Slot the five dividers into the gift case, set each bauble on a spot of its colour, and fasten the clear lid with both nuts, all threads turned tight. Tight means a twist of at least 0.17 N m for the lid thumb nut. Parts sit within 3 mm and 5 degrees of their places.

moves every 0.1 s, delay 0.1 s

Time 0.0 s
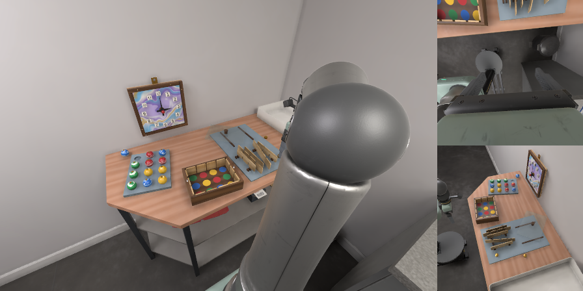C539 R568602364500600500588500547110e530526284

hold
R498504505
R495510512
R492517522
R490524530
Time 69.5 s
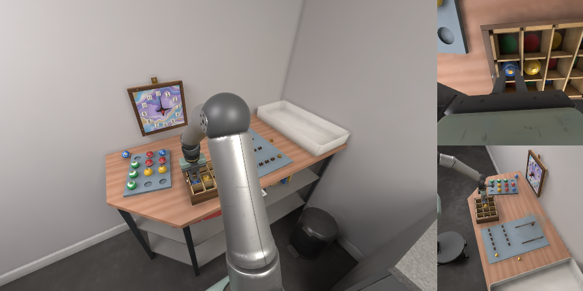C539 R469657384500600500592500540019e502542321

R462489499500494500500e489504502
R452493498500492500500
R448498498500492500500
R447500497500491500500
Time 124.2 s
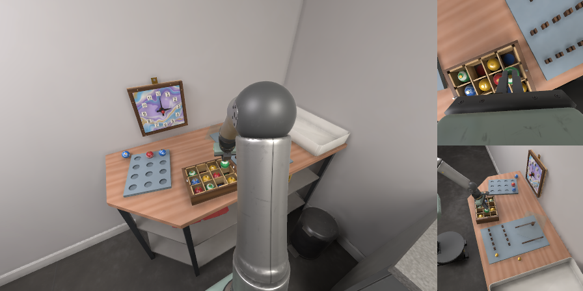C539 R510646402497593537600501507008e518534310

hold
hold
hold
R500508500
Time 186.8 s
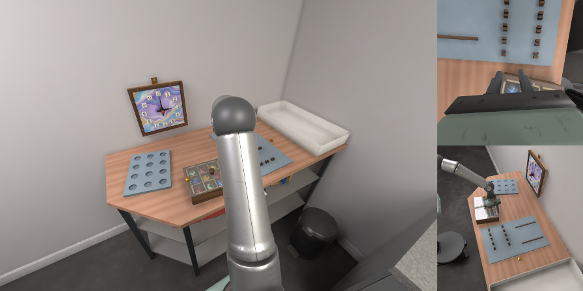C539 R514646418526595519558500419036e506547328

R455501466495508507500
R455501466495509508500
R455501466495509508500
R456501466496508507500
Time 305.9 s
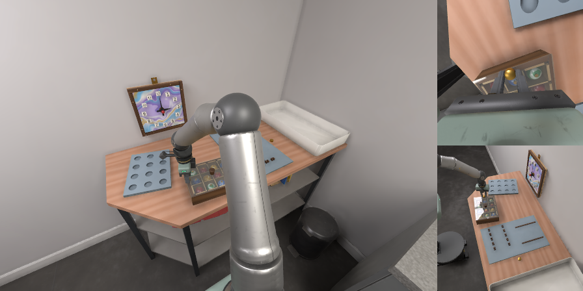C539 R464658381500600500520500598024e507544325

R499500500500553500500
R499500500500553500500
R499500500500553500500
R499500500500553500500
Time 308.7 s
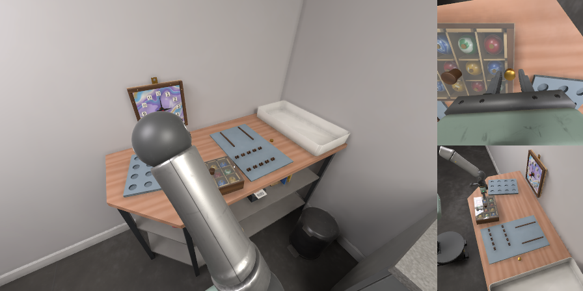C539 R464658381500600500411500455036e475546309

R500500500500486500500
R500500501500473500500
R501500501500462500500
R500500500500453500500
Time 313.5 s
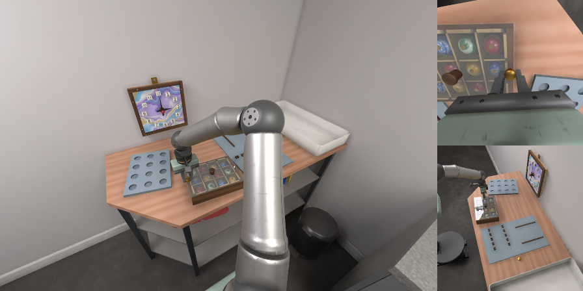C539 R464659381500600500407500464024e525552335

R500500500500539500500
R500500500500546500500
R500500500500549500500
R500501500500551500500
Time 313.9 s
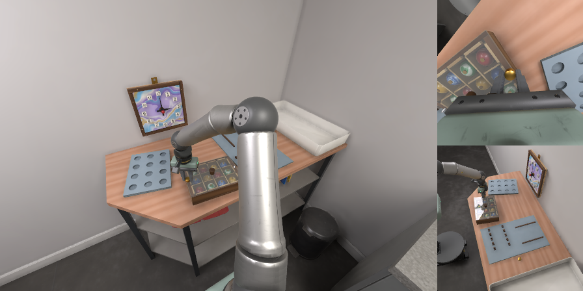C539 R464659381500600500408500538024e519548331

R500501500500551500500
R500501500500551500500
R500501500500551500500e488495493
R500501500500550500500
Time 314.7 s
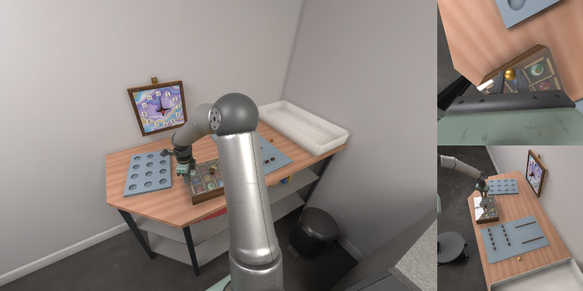C539 R464659381500600500537500593024e506544324

R500501500500551500500
R500502500500551500500
R500502500500550500500
R500502500500550500500
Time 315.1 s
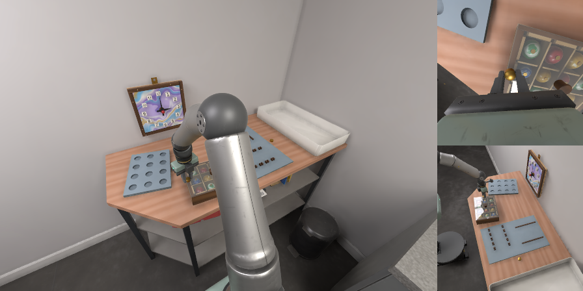C539 R464659381500600500592500540024e500543321

R500502500500551500500
R500502500499551500500
R500502500499551500500
R500502500500551500500
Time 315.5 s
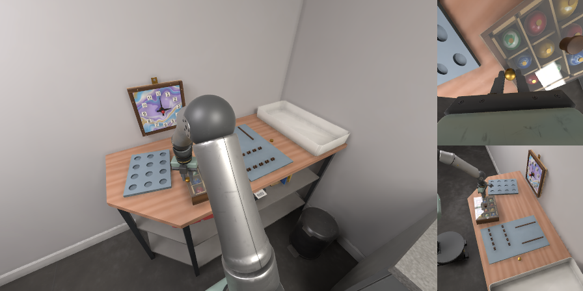C539 R464659381500600500593500464024e494543318

R500502500500551500500
R500502500500550500500
R500502500500550500500
R500503500500551500500e489502495
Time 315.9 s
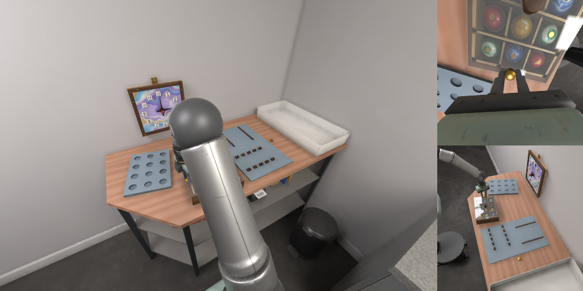C539 R464659381500600500550500413024e488543315

R500503500500551500500
R500503500500551500500
R499503500500551500500
R500503500500550500505
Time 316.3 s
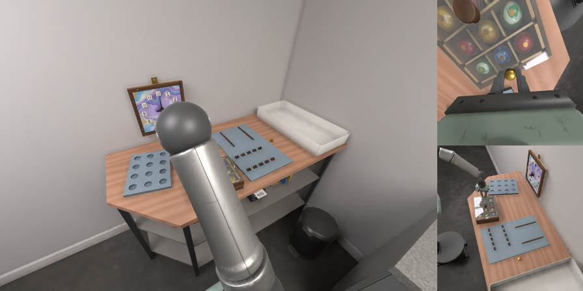C539 R464659381500600500467500405025e482544312

R500503500500542500500
R500502500500533499500
R500502500500525499500
R500502500500519500500
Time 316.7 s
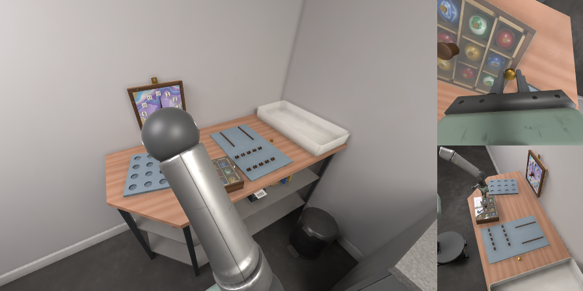C539 R463659381500600500430500429025e478545310

R500502500500514500500
R500502500500509500500
R500502500500505500500
hold
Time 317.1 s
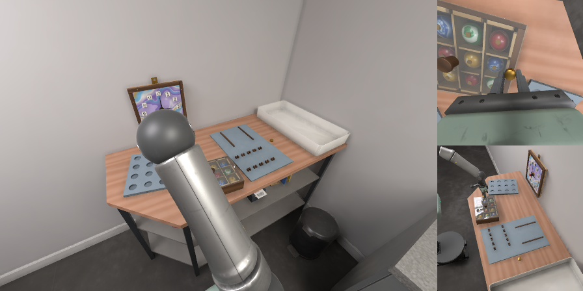C539 R463659381500600500422500437025e477546310

hold
R501502499500504500500
R501502499500508500500
R500502499499510500500
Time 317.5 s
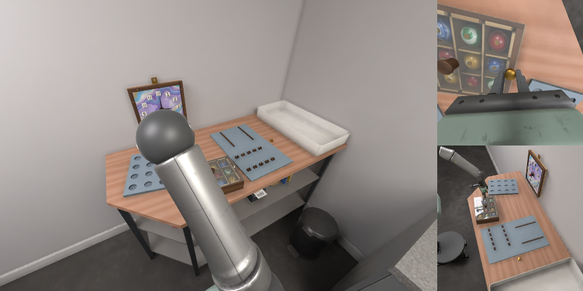C539 R464659381500600501418500443025e476546309

R500502500499510499500
R500502500500509499500
R500502500500509500500
hold
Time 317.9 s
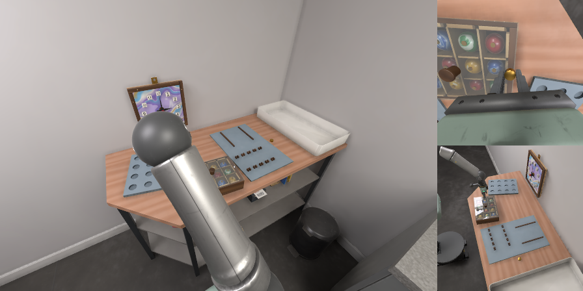C539 R463659381500600500411500455025e475546309

R500502500500502500500
hold
hold
R500502500500500500512
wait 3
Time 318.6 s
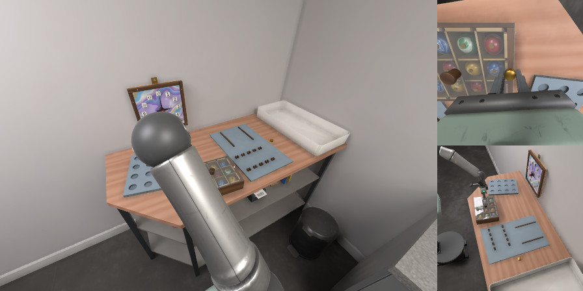C539 R464659381500600500410500455024e475546309

hold
hold
hold
hold
R500499500500495500500
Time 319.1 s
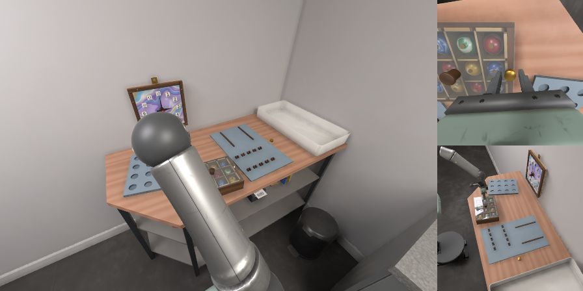C539 R464659381500600500410500455036e475546309

R500498500500490500500
R500498500500489500500
R500499500500490500500
R500499500500494500500
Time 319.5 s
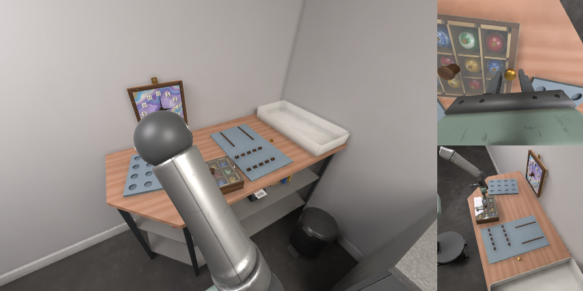C539 R464659381500600500418500442036e476546309

hold
hold
R500500500500500500492
hold
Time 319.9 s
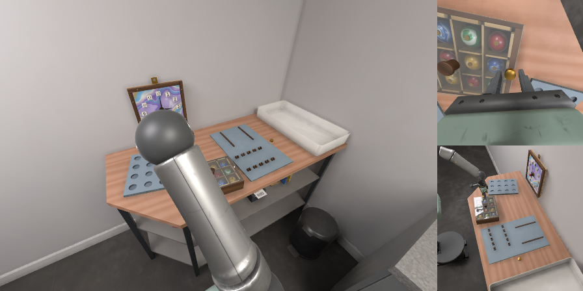C539 R464659381500600500419500441036e476546309

R500500500500500500492
hold
R500500500500500500492
hold
R500500500500500500492
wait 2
R500501500500501500500
R500502500
R500503500500502500500
R500503500500503500500
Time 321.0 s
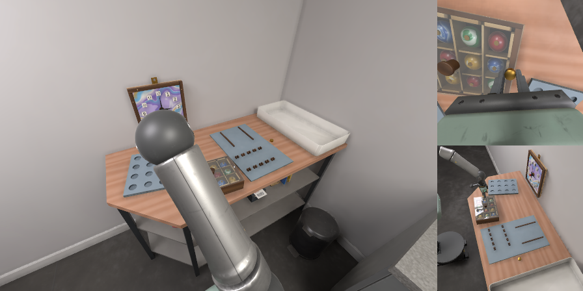C539 R464659381500600500419500441024e476546310

hold
hold
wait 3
R500504500500502500515
hold
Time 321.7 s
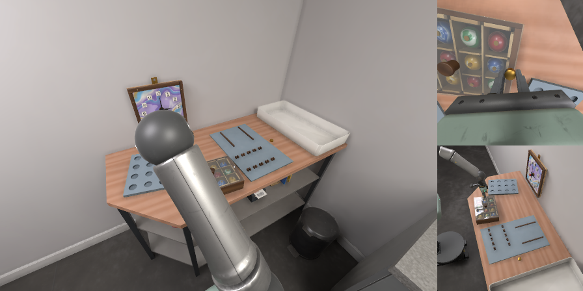C539 R463659381500600500419500442024e476546309

hold
hold
hold
hold
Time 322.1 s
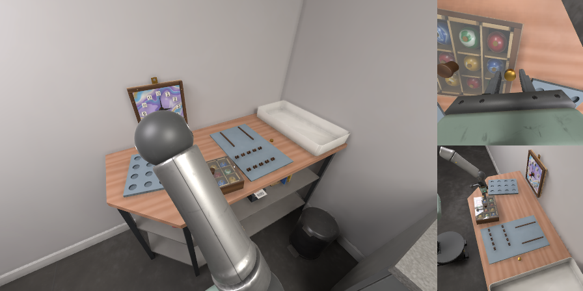C539 R464660381500600500418500443039e476546310

R500490499
R500480500
R501477501
R504481503499499499500
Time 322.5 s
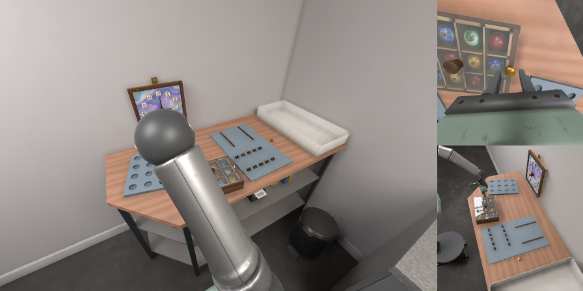C539 R464652381500600500418500443039e478543307

R513486509498494498500
R522491516497489498500
R530495521495486497500
R534497523495484495500
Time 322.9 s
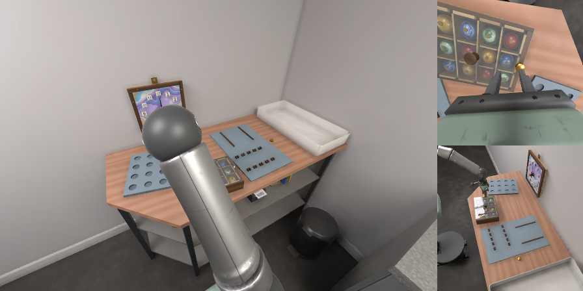C539 R473648387504600496427500432039e481544312

R536499525496483495500
R536499526496483495500
R536500526496483494500
R536500525497484494500
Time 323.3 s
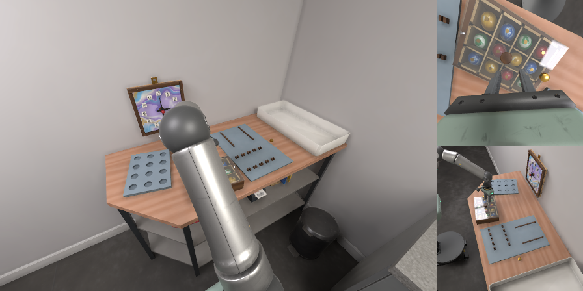C539 R489648398514599492447500415039e484550322

R536500525497484494500
R536500526497483494500
R536500527498483494500
R536499527499484493500
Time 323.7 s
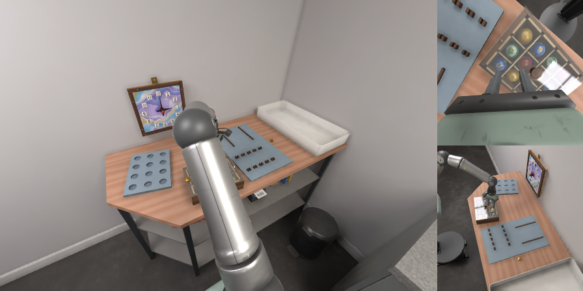C539 R507647411526596493473500404039e488556331

R536499526499484493500
R536500527499483493500
R536499527500483493500
R535499527500483493500
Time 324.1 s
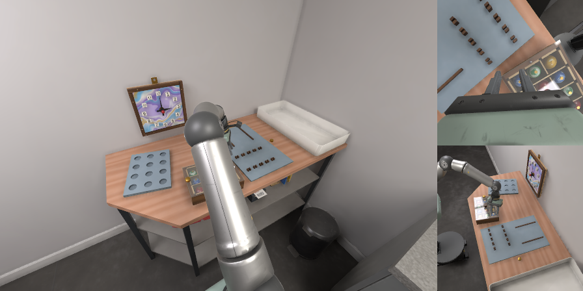C539 R523647423537593499499500400039e492561338

R535499528501483493500
R536500528501484494500
R535499528501484494500
R535499528502483493500
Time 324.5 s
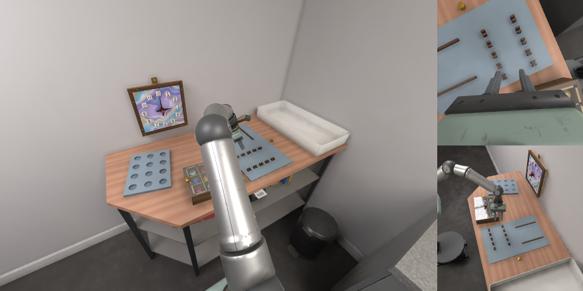C539 R538647435545589511524500403039e498566343

R535499528503483493500
R535499528503483494500
R534499529503483494500
R534499528504483494500
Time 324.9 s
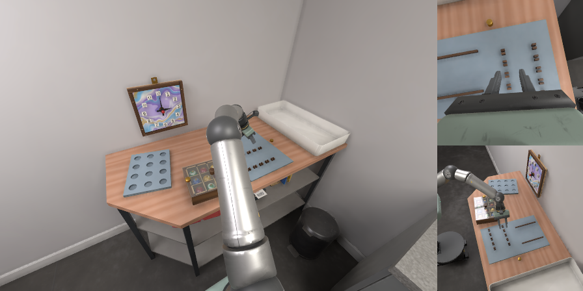C539 R554647448548584526548500412039e506570348

R534500528504483494500
R534499529504484495500
R533499529505484495500
R533499528505483495500
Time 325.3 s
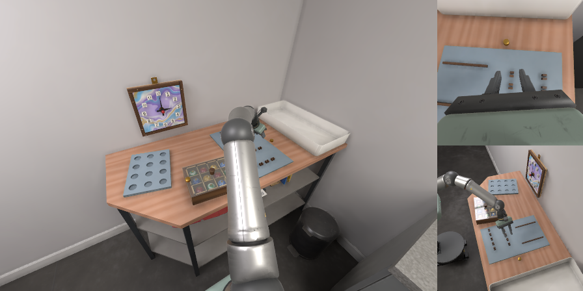C539 R567646459546578541566500425039e517574351

R533499528505483495500
R533502529506483496500
R531508529506483497500
R530516527506484497500
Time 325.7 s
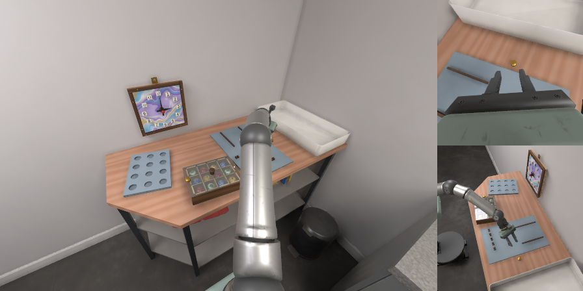C539 R582648472538572558583500445039e533581354

R525527522505487497500
R519534516504490498500
R510534510503494499500
R505530505
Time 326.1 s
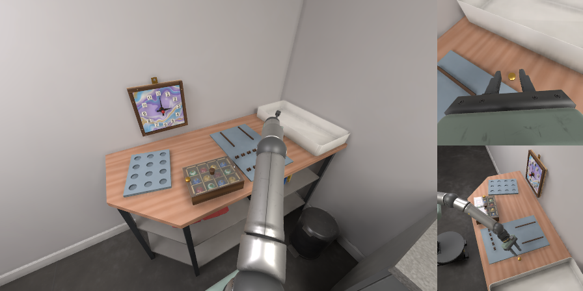C539 R590661479531567567591500458039e545596356

R500521502
R500514500
R499506499
hold
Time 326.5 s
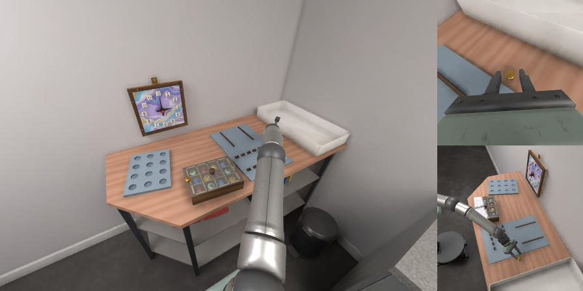C539 R591667479531567568591500458039e546601357

hold
hold
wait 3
R503507505
R504513509
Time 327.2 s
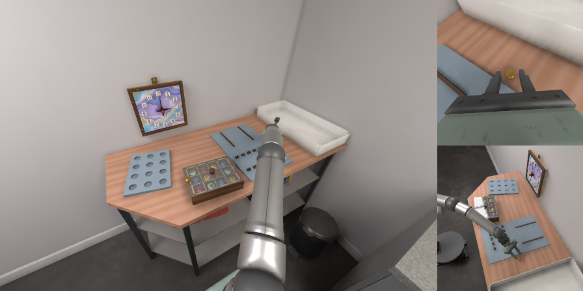C539 R591669481531567567591500458039e546603358

R504517507
R502514503
R501509501
hold
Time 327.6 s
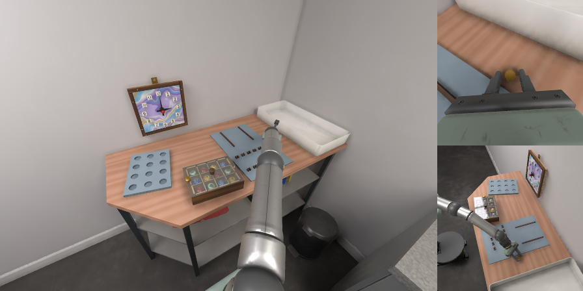C539 R592674482531567568591500458039e547613359

hold
R500500500500500500461
hold
hold
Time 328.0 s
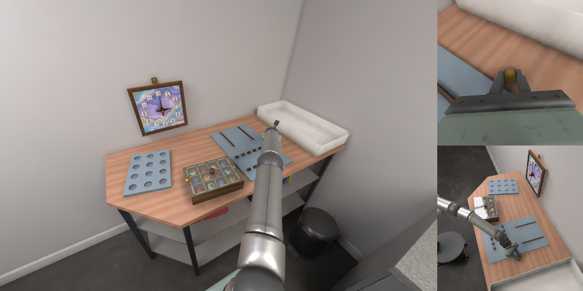C539 R592674482531567568591500458024e547613359

hold
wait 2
R500490500
R499478500
R497463498500499500500
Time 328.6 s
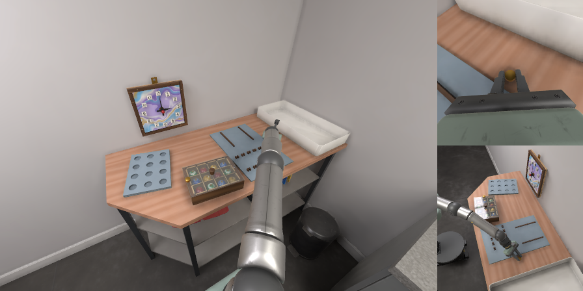C539 R592670482531567568591500458024e547609358

R495456495500497500500
R490455488500492500500
R483462482499488500500
R477472477499485501500
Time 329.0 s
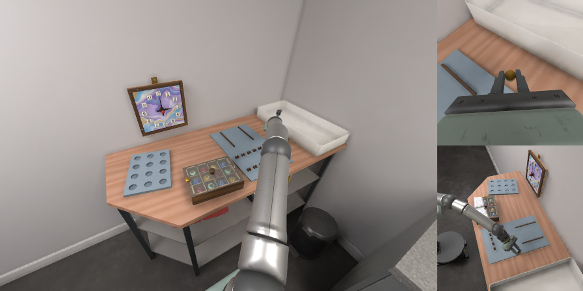C539 R587651477524567571595500468024e548587352

R474482474500483501500
R473490473500482500500
R472495473500481500500
R472499474500481501500
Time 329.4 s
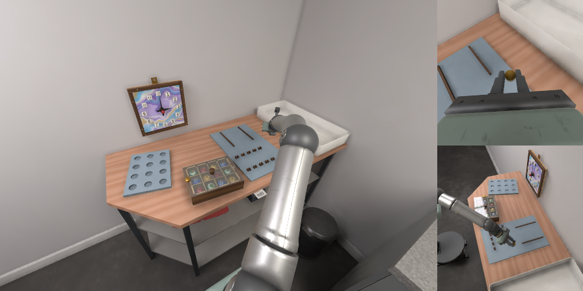C539 R575646466504567574600500494024e559571340

R474500473499481501500
R473500472499482500500e536499474
R473501472500482500500e535503475
R474502472500481501500e532506477
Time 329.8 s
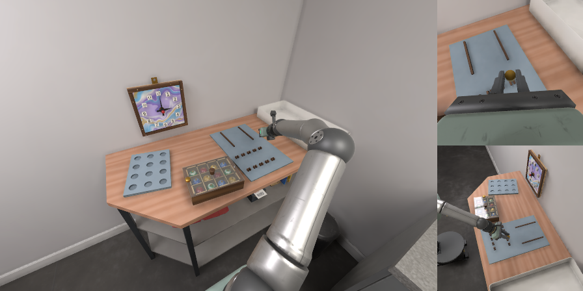C539 R563646453484567572598499522024e574569328

R474501472500481501500e529509479
R474501471500482501500
R474501471500482501500
R475501471500482500500
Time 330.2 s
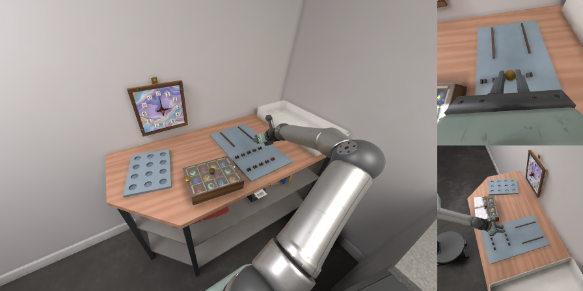C539 R551645441465567565588500548024e584572319

R475501470500482500500
R474501470499481501500
R475501470499481501500
R475501471500482500500
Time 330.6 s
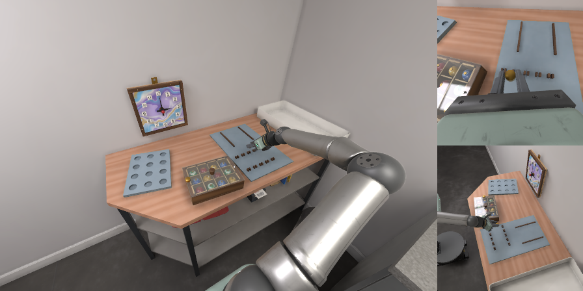C539 R538646426446567551568500573024e592577314

R474501470500482500500
R474501470499482501500
R475502470499482501500
R476503470500482500500
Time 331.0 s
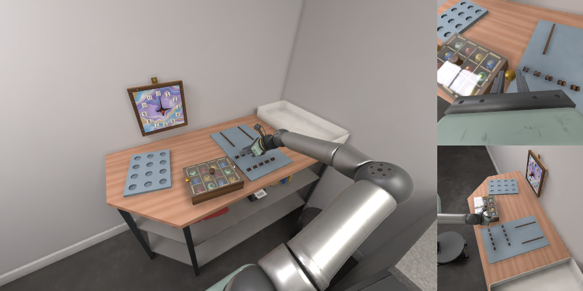C539 R528646414435567537549500587024e596581311

R476505471500483500500
R482508477500487500500
R488511484500491500500
R494511493500495500500e504512503
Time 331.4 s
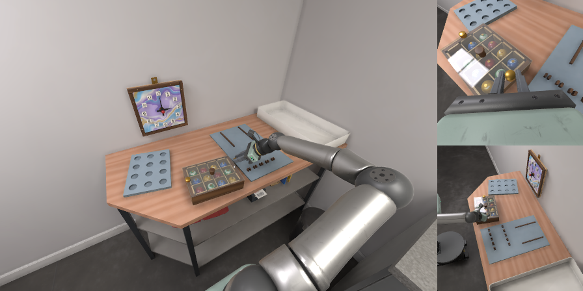C539 R520650403429567522530499595024e597585311

R498510498
R500506500
hold
hold
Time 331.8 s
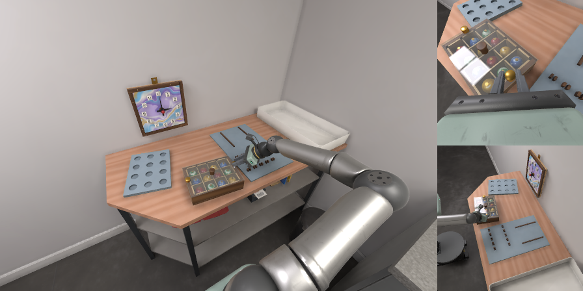C539 R519652403429567522529500596024e598587312

hold
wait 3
R501504500
R501509500499500501500
R500510500
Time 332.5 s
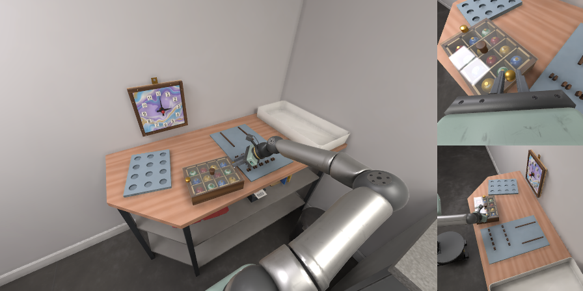C539 R520654403429567521529500596024e598589312

R500507500
R500503500
hold
hold
R500500500500500500515
